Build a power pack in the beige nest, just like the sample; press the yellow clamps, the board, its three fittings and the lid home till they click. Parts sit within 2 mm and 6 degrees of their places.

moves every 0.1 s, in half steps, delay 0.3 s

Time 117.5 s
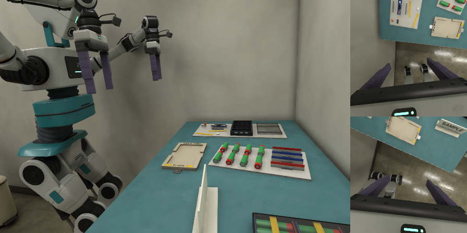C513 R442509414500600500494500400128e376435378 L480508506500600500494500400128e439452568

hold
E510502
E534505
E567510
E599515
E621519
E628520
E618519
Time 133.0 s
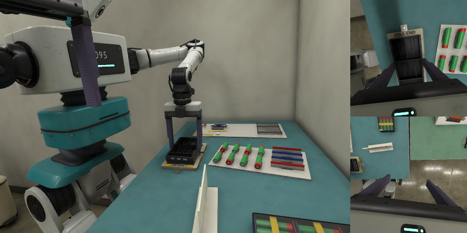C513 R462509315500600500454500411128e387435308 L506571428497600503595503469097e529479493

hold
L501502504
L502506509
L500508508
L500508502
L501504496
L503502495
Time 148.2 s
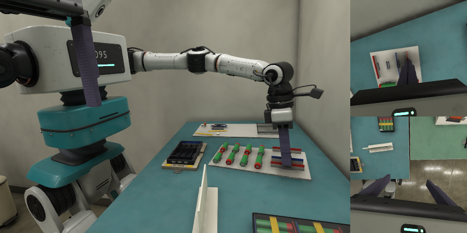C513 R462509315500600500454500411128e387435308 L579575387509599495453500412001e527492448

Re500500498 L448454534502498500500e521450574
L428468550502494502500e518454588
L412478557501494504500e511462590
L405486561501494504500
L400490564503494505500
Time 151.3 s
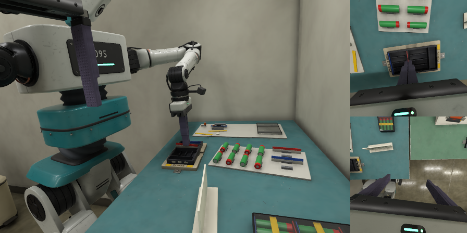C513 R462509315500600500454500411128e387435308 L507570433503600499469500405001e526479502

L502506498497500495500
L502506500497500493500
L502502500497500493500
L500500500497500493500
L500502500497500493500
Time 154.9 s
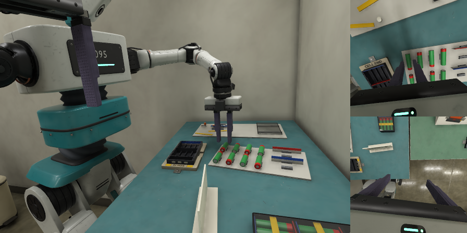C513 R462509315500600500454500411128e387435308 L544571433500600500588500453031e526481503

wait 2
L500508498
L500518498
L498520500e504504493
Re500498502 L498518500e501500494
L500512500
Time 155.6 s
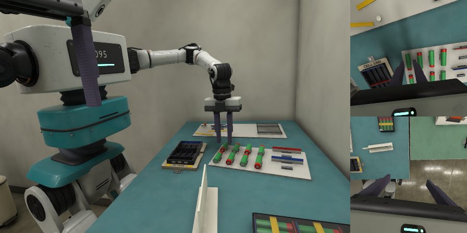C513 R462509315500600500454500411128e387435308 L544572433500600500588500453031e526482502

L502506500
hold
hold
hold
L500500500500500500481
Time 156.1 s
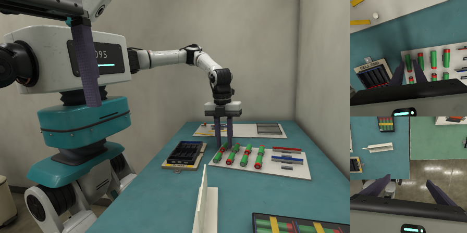C513 R462509315500600500454500411128e387435308 L544576433500600500588500453031e526483501

hold
hold
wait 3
L500488500
L500464500
L487448503500498500500
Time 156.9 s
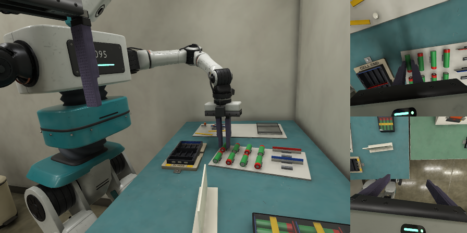C513 R462509315500600500454500411128e387435308 L544576433500600500588500453017e526483501

L465448509500496500500
L442460514500494500500
L418474519500490500500
L407488523502488502500
L403498524502490502500e487498524
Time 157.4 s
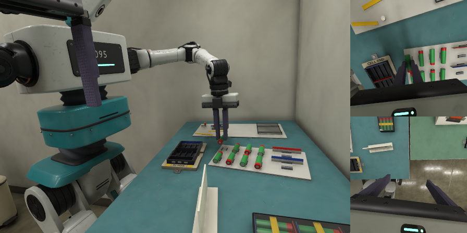C513 R462509315500600500454500411128e387435308 L541567434501600500589499454017e525479505

L409506521500490502500e489496520
L422514520500488502500
L442520514502490502500
L463522508502492502500
L483516504
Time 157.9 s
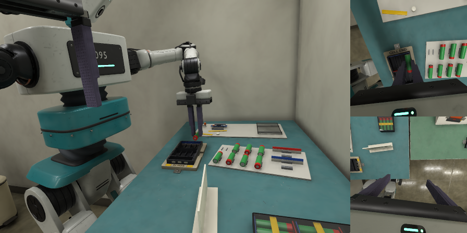C513 R462509315500600500454500411128e387435308 L517564439501600500593499463017e521478513

L493510503
L498506500
L500504500
hold
L500500500
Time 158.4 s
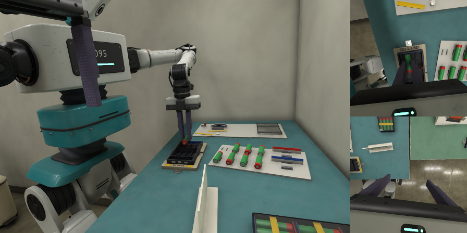C513 R462509315500600500454500411128e387434308 L508568442500600500595500468017e521480513

hold
hold
L500510500
L500520500498500500500
L500522500
L500520502
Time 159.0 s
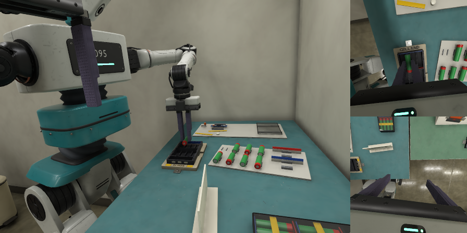C513 R462509315500600500454500411128e387434308 L508569442500600500595500468017e521481513

L500516500
L502512498
L500508500
L500506500500500500510
L500502500500500500505
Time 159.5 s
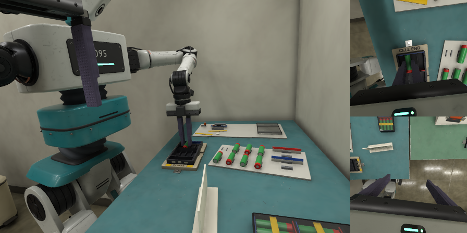C513 R462509315500600500454500411128e387434308 L508575442500600499595500468017e521483512

hold
hold
hold
hold
hold
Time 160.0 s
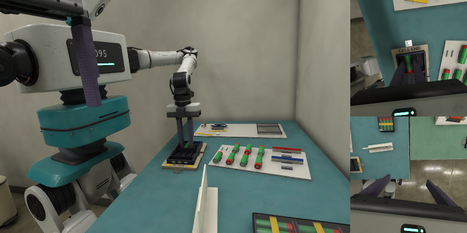C513 R462509315500600500454500411128e387434308 L508576442500600499595500468024e521484512

hold
L500480500
L503460497
L523452478500502500500
L546452457500506500500
L570464433502508500500e528470436
L588480417502510500509
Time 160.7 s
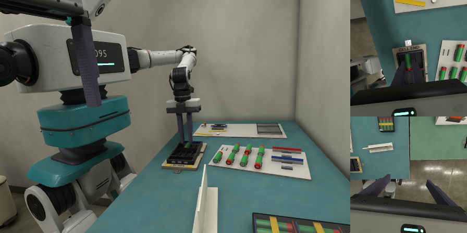C513 R462509315500600500454500411128e387434308 L509570441500600499595500468022e521482513

L595496410500510500500
L592508414498510500500
L580518423498512498500
L565526436498512498500
L546530459500508498500
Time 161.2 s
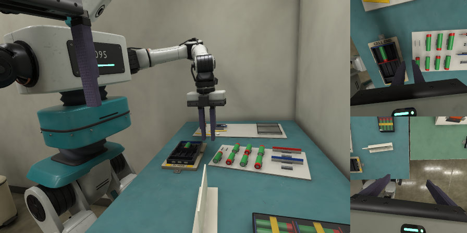C513 R462509315500600500454500411128e387435308 L530564421499600500592501461026e528477496

L527528479500506498500
L512520490
L505514497
L500508500498500498500
hold
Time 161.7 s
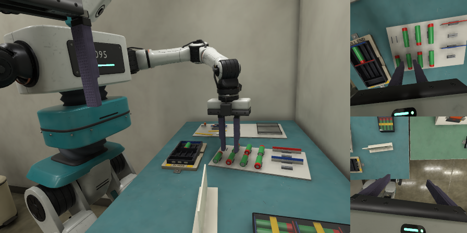C513 R462509315500600500454500411128e387435308 L543570408499600501588501453031e531482479

hold
hold
L500510500
L498518498e501504496
L498522498e499504494
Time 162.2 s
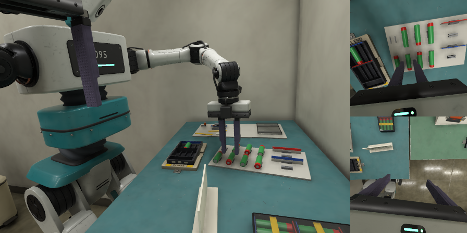C513 R462509315500600500454500411128e387435308 L543571408500600500588500453031e531483479

L498520498e499506494
L498514500e500506498
L500504500
hold
L500502500500500500480
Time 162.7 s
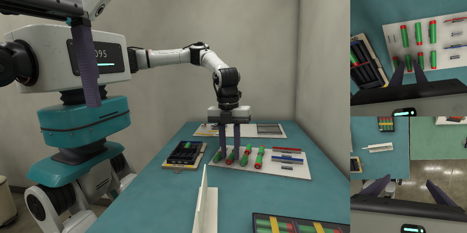C513 R462509315500600500454500411128e387435308 L543576408500600500588500453031e531484478

hold
hold
hold
L500496500
L500474500
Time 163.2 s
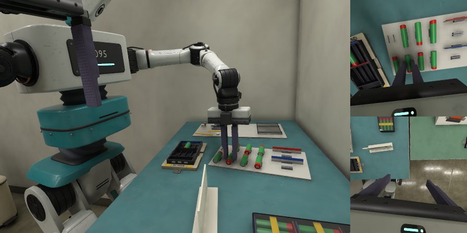C513 R462509315500600500454500411128e387435308 L543577408501600500588500453017e531484478

L497450503
L480444518500498500500
L460450534500496502500
L439462554502494502500
L424474567502492502500
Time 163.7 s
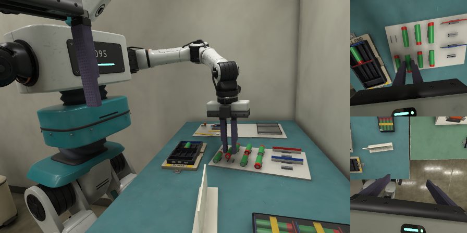C513 R462509315500600500454500411128e387435308 L542569408501600500588499453017e531482479

L418486574502490500500e481484570
L416496576502490500500
L414504576502492502500
L417510574502492502500
L427518564502490502500
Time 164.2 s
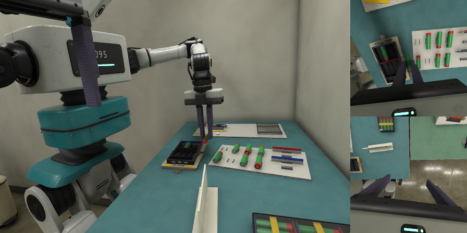C513 R462509315500600500454500411128e387435308 L524562425501600499591499460017e528476496

L442524553502490502500
L462524535
L477522520500496500500
L490516508
L498510502
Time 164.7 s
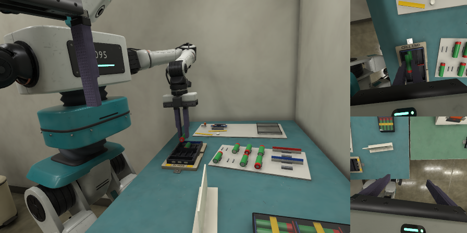C513 R462509315500600500454500411128e387435308 L505566442500600500594500467017e521480512

hold
L500502500
hold
hold
L500508502e501498496
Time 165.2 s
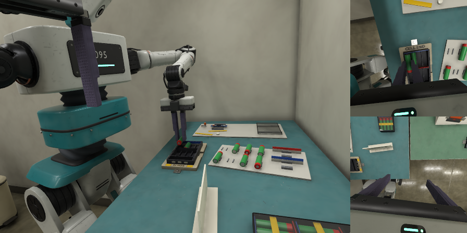C513 R462509315500600500454500411128e387435308 L503569443500600500595499469017e520482514

L500516502500500502500
L502516500
L500512500
L500508500
L500506500500500500510
L500504500500500500505
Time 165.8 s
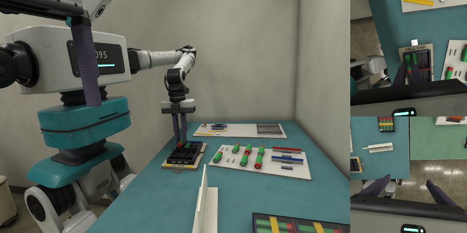C513 R462509315500600500454500411128e387435308 L503572444499600500595500469017e520482514

hold
hold
hold
hold
hold
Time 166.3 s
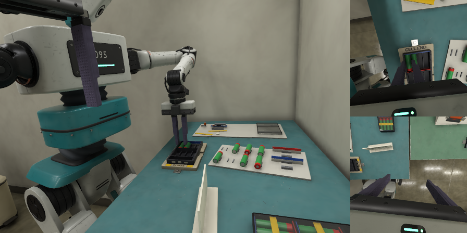C513 R462509315500600500454500411128e387435308 L503573444500600500595500469022e521483513

hold
L500486500
L503470497
L521460480500502500500
L541460460500506500500
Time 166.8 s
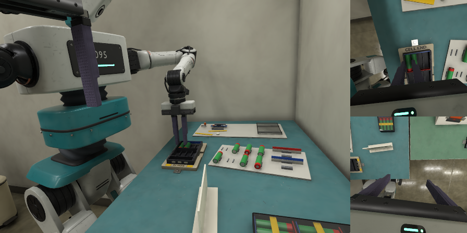C513 R462509315500600500454500411128e387435308 L503573444499600500595500469022e521483513

L563472438500510500500e526474446
L576486424500510500509
L581498419500510498500
L578510421500510498500
L569520429498512500500
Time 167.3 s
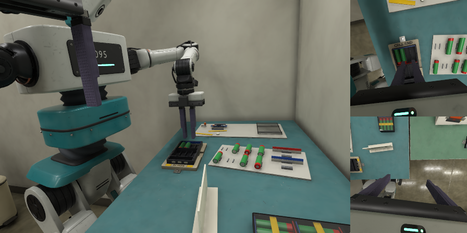C513 R462509315500600500454500411128e387435308 L513564433499600500593500464022e523478508

L557528443498512500500
L539528463498508498500
L523524480498506498500
L510518492
L502512498
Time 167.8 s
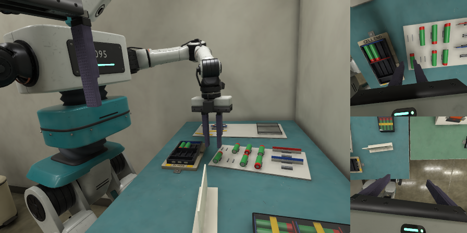C513 R462509315500600500454500411128e387435308 L532568415499600500589501455031e530479488

hold
L500502500
Le500494498
hold
hold
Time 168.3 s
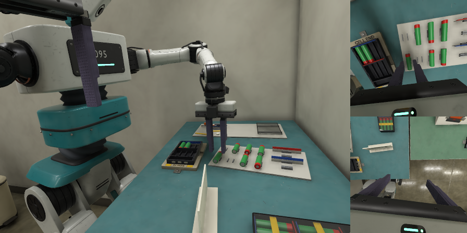C513 R462509315500600500454500411128e387435308 L533571413500600500588500453031e531482485

L500502502
hold
hold
L500510500
L500518500
L500522500
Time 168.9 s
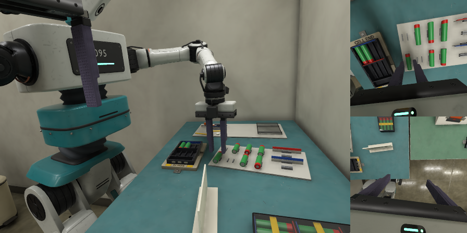C513 R462509315500600500454500411128e387434308 L533572413500600500588500453031e531481485

L500518498
L500512498
L500506500500500500480
hold
hold
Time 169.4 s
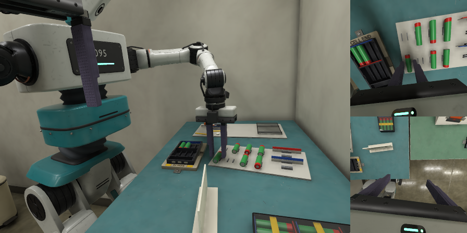C513 R462509315500600500454500411128e387434308 L533576413500600500588500453031e531483484

hold
L500496500
L500474500
L500454500500496498500
L495454505502474500500
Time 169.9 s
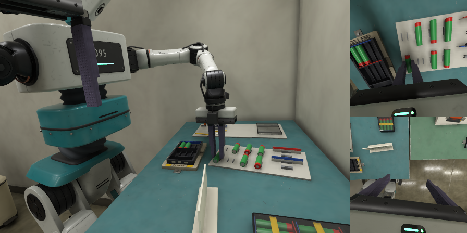C513 R462509315500600500454500411128e387434308 L533577413500600500588500453017e531484484

L489468514502446500500
L483478523500420500500e495484525
L479482530500402500500e493486533
L474486533500394500500e492492535
L474490533500394500500e491490531
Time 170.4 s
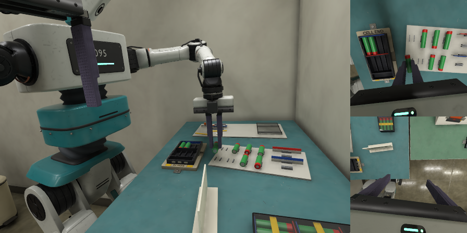C513 R462509315500600500454500411128e387434308 L532567415500600500598500480017e530480486

L474494535500394500500
L474496535500392502500
L474498535500392502500
L474500535502394500500
L474502535502394500500e489500532
